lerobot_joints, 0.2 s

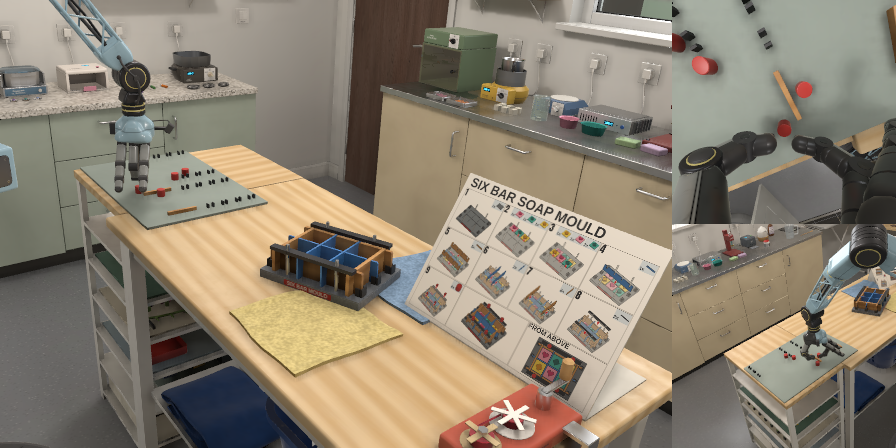R joints -40 53 -33 107 48 36 116, 675 156 55, 0 -1 -100, -76 -65 1, 17, tips 0 -21 158, 30 125 157, 0 20 160, -30 125 157. Torso joints 627. Camera -442 -1201 681, 77 49 -40, 55 -83 5
{"j1.pos": -39.8, "j2.pos": 52.7, "j3.pos": -33.3, "j4.pos": 107.0, "j5.pos": 47.7, "j6.pos": 35.6, "j7.pos": 115.6, "grip.pos": 11, "thumb_x.pos": 0.0, "thumb_y.pos": -21.0, "thumb_z.pos": 158.0, "index_x.pos": 30.3, "index_y.pos": 124.7, "index_z.pos": 156.7, "middle_x.pos": 0.0, "middle_y.pos": 19.5, "middle_z.pos": 160.4, "ring_x.pos": -30.3, "ring_y.pos": 124.6, "ring_z.pos": 157.1, "t1.pos": 627.0}

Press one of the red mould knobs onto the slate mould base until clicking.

{"j1.pos": -39.6, "j2.pos": 52.6, "j3.pos": -33.1, "j4.pos": 107.2, "j5.pos": 47.8, "j6.pos": 35.4, "j7.pos": 115.3, "grip.pos": 11, "thumb_x.pos": 0.0, "thumb_y.pos": -21.7, "thumb_z.pos": 158.2, "index_x.pos": 30.3, "index_y.pos": 123.9, "index_z.pos": 157.0, "middle_x.pos": 0.0, "middle_y.pos": 19.8, "middle_z.pos": 160.4, "ring_x.pos": -30.3, "ring_y.pos": 124.6, "ring_z.pos": 157.3, "t1.pos": 627.0}
